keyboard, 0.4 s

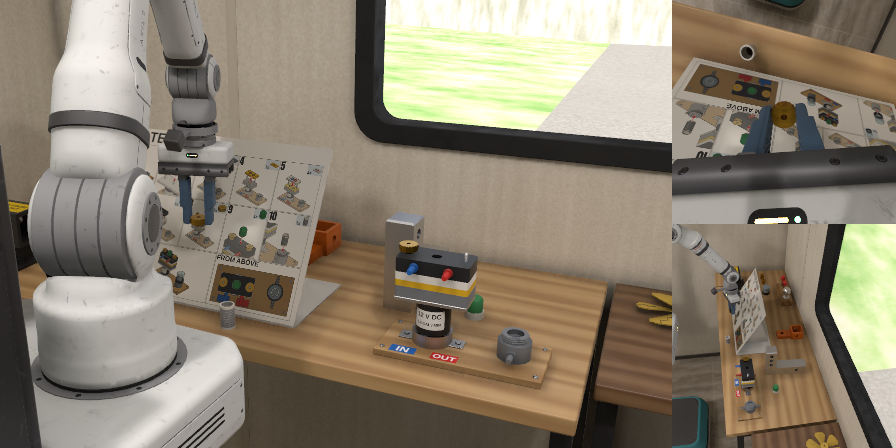R -219 396 1175, -1 100 0, -100 -1 9, 24. Base. Camera 566, 0 33 94, 100 -1 0

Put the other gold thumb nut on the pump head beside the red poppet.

> d90 r36 s22 q24 x9
